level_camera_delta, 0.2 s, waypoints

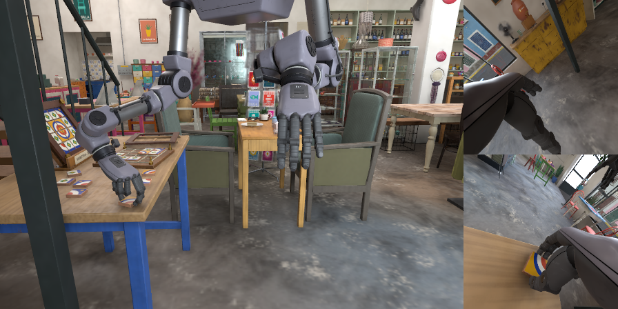R -311 364 820, 0 100 1, 92 0 -39, 43, tips 15 18 124, 23 77 125, 5 77 125, -11 40 63, -27 38 56. L 106 157 560, 0 100 0, 15 0 99, 96, tips 15 12 123, 26 -105 124, 5 -106 125, -16 -106 122, -40 -102 103. Base. Camera 1162, 0 27 96, 100 1 0

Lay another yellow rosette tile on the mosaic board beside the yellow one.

R484483516499520501485t501514497i499491498m500491498r500500498l500500498 L500500501i500500500m500500500 B500500500
